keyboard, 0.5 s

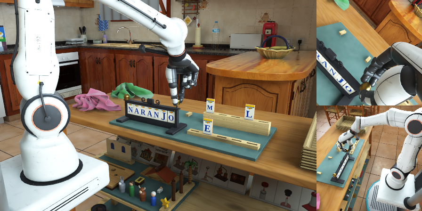R 69 282 1028, 1 100 1, 31 -1 95, 16, tips 22 46 177, 34 82 178, 9 84 178, -14 60 80, -31 60 72. Camera 425, 0 29 96, 100 1 0

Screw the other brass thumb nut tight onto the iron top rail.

> f10 x15
